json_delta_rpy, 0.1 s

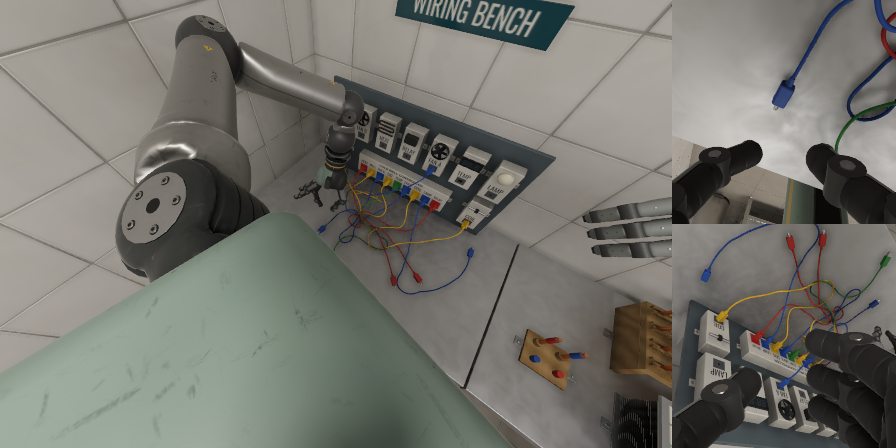R 503 -72 1298, 5 44 -90, -87 46 18, 27, tips 0 -23 145, 23 21 146, 0 21 146, -23 21 146. L 369 427 975, -28 -4 -96, 50 -86 -11, 26, tips 0 23 145, 23 -103 129, 0 -21 146, -23 -101 131. Base. Camera 99 56 1570, 35 41 -84, 77 -64 0

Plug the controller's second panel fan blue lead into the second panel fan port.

{"right": {"position": {"x": 0.4, "y": -0.4, "z": -0.2}}, "left": {"position": {"x": -0.7, "y": -1.2, "z": -14.0}, "rotation": {"roll": -1.8, "pitch": 2.9, "yaw": -6.9}, "grip": 0.21}}
